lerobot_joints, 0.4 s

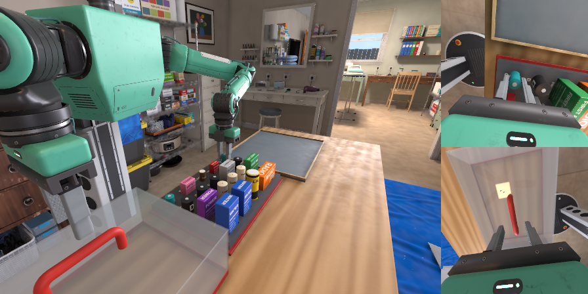R joints 85 97 -87 131 -91 88 -42, 364 -461 409, 0 1 -100, -97 25 0, 46. L joints 74 36 -102 124 67 -80 -14, 406 104 250, 0 0 -100, 97 -26 0, 25. Torso joints 666. Camera 627 -613 608, -29 88 -39, 95 31 -1
{"right_j1.pos": 85.3, "right_j2.pos": 96.9, "right_j3.pos": -87.1, "right_j4.pos": 130.6, "right_j5.pos": -90.6, "right_j6.pos": 87.9, "right_j7.pos": -42.0, "right_grip.pos": 42, "left_j1.pos": 74.0, "left_j2.pos": 35.9, "left_j3.pos": -101.6, "left_j4.pos": 123.7, "left_j5.pos": 67.0, "left_j6.pos": -80.2, "left_j7.pos": -14.0, "left_grip.pos": 23, "t1.pos": 666.2}

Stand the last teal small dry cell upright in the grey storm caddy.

{"right_j1.pos": 85.3, "right_j2.pos": 96.9, "right_j3.pos": -87.0, "right_j4.pos": 130.6, "right_j5.pos": -90.6, "right_j6.pos": 87.9, "right_j7.pos": -41.9, "right_grip.pos": 42, "left_j1.pos": 73.0, "left_j2.pos": 35.8, "left_j3.pos": -102.2, "left_j4.pos": 122.8, "left_j5.pos": 65.8, "left_j6.pos": -79.5, "left_j7.pos": -14.3, "left_grip.pos": 19, "t1.pos": 666.2}
